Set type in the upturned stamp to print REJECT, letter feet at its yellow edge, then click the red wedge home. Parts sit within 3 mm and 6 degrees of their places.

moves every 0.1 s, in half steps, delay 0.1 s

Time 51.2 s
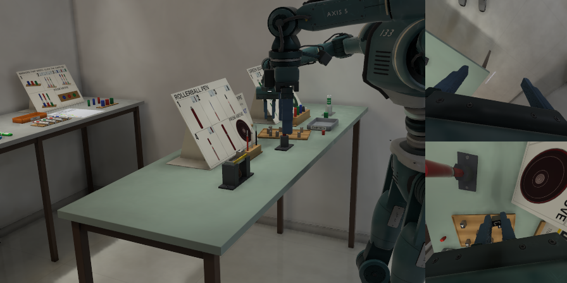C515 R556609730500600500401500511019e629538726 L537562499500600500492500400110e606497471

R456466383500512500500
R457470382500512500500
R457476382498512499500
R456480379498512499500e425508470
R456484379500512500500e424506466
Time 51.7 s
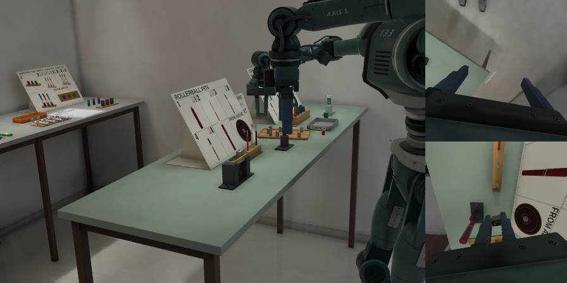C515 R545600699500600500402500522019e616540722 L537562499500600500492500400110e606497471

R458486380500512500500
R458492378500514500500
R456496377500514500500
R456500377498512499500
R456504379498512501500
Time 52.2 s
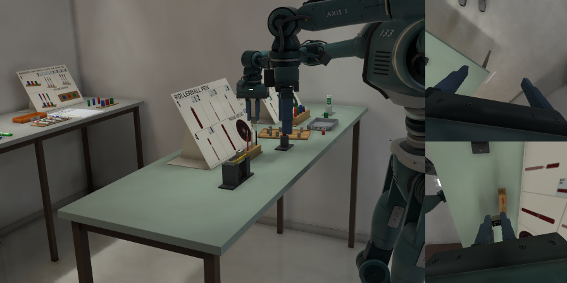C515 R533597666501600500406500533019e594543709 L537562499500600500492500400110e606497471

R456512379499512502500
R456518379500512500500
R458520384500512500500
R461520391499510502500
R466518407499508502500
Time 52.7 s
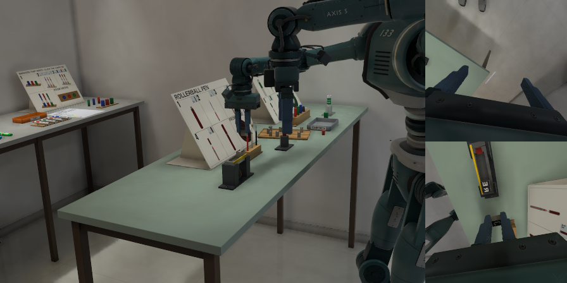C515 R522600635501600500410501544019e576547686 L537562499500600500492500400110e606497471

R473516428499506502500
R480516453500504500500
R489516472
R496514486
R499510496
